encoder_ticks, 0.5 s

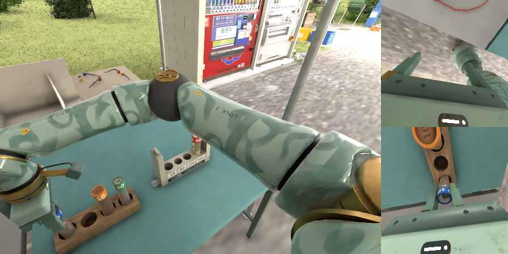R joints 105 5 -100 80 -114 96 -37, 512 27 89, 0 1 -100, -99 15 0, 28. L joints 31 134 -14 112 164 -102 38, 338 460 323, 0 0 -100, 0 -100 0, 110. Torso joints 251. Base. Head -44 38. Camera 166 -59 499, 57 -55 -61, -69 -72 0
3239,2105,909,2955,747,3145,1630,28,2401,3572,1893,3319,3914,884,2485,110,251,0,0,2048,1551,2476

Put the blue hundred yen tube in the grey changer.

3299,2118,922,2939,785,3192,1574,23,2399,3572,1894,3319,3914,884,2485,110,251,0,0,2048,1552,2476
